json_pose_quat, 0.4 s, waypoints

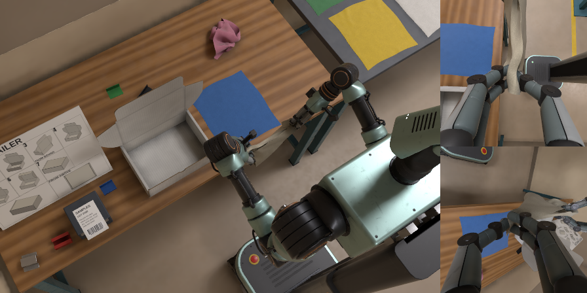R 388 -93 1053, 0 58 -82, -18 80 57, 0, tips 0 -13 143, 12 -1 145, -12 -1 146. L 389 95 1051, 0 -53 -85, -100 0 0, 0, tips 0 6 145, 12 -6 147, -12 -4 147. Base. Camera 18 547 2476, 28 -25 -93, -54 -84 6
{"right": {"position": [0.388, -0.093, 1.053], "rotation": [0.026, -0.086, 0.949, 0.301], "gripper": 0.000, "thumb": [0.000, -0.013, 0.143], "index": [0.012, -0.001, 0.145], "middle": [-0.012, -0.001, 0.146]}, "left": {"position": [0.389, 0.095, 1.051], "rotation": [0.196, 0.679, -0.680, 0.193], "gripper": 0.000, "thumb": [0.000, 0.006, 0.145], "index": [0.012, -0.006, 0.147], "middle": [-0.012, -0.004, 0.147]}, "base": [0.000, 0.000, 0.000]}

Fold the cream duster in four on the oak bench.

{"right": {"position": [0.388, -0.095, 1.053], "rotation": [0.026, -0.087, 0.950, 0.298], "thumb": [0.000, 0.009, 0.131], "index": [0.012, -0.019, 0.134], "middle": [-0.012, -0.022, 0.133]}, "left": {"position": [0.389, 0.092, 1.052], "rotation": [0.196, 0.679, -0.681, 0.194], "thumb": [0.000, -0.023, 0.127], "index": [0.012, 0.017, 0.134], "middle": [-0.012, 0.020, 0.133]}}
